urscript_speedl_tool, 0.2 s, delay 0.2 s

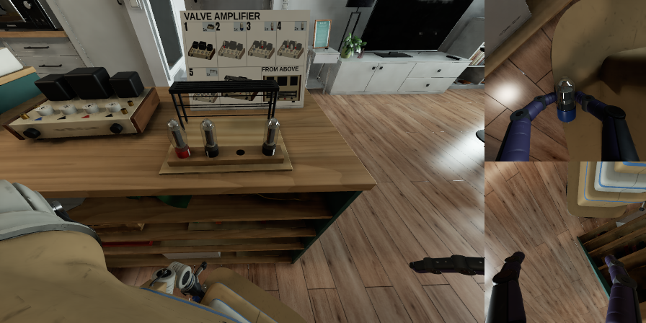R 350 303 23, 0 100 0, -88 0 48, 126, tips 0 -74 146, 0 74 147. L -185 898 81, 15 98 -10, 80 -19 -56, 26, tips 0 22 146, 0 -20 146. Base. Head 29 46. Camera 1121, 0 72 69, 100 0 0

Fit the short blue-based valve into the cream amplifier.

speedl(in_tool([0.000, 0.000, 0.000, 0.00, 0.00, 0.00]), a=5) # right
rq_move(0) # right
set_thumb([0.000, 0.000, 0.000]) # right
set_index([0.000, 0.000, 0.000]) # right
speedl(in_tool([0.001, 0.012, -0.060, -0.03, 0.02, 0.00]), a=5) # left
rq_move(233) # left
set_thumb([0.000, 0.000, 0.000]) # left
set_index([0.000, 0.000, 0.000]) # left
set_base([0.000, 0.000, 0.00])
set_head([0.00, 0.00])
